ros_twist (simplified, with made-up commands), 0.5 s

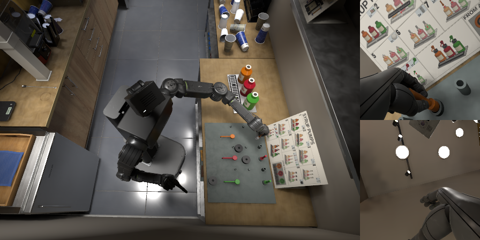R 353 -245 372, 80 -18 57, -57 3 82, 81, tips 13 -10 103, 18 89 104, 3 90 105, -11 90 102, -24 88 86. L 693 314 67, 1 -1 -100, -86 -51 0, 4, tips 12 -32 105, 20 -48 105, 5 -49 105, -8 -34 52, -17 -33 47. Base. Camera 396 -308 1275, -19 37 -91, 91 42 -1

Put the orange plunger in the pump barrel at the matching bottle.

right_twist: {linear: {x: 0.000, y: 0.000, z: 0.000}, angular: {x: 0.00, y: 0.00, z: 0.00}}
right_gripper: {position: 0.081}
right_thumb: {thumb_x: 0.000, thumb_y: 0.000, thumb_z: 0.000}
right_index: {index_x: 0.000, index_y: 0.000, index_z: 0.000}
right_middle: {middle_x: 0.000, middle_y: 0.000, middle_z: 0.000}
right_ring: {ring_x: 0.000, ring_y: 0.000, ring_z: 0.000}
right_little: {little_x: 0.000, little_y: 0.000, little_z: 0.000}
left_twist: {linear: {x: 0.000, y: 0.001, z: 0.042}, angular: {x: 0.00, y: 0.00, z: 0.00}}
left_gripper: {position: 0.000}
left_thumb: {thumb_x: 0.000, thumb_y: -0.003, thumb_z: -0.001}
left_index: {index_x: -0.001, index_y: 0.003, index_z: 0.000}
left_middle: {middle_x: 0.000, middle_y: 0.000, middle_z: 0.000}
left_ring: {ring_x: 0.000, ring_y: 0.000, ring_z: -0.007}
left_little: {little_x: -0.001, little_y: -0.002, little_z: -0.007}
cmd_vel: {linear: {x: 0.000, y: 0.000}, angular: {z: 0.000}}
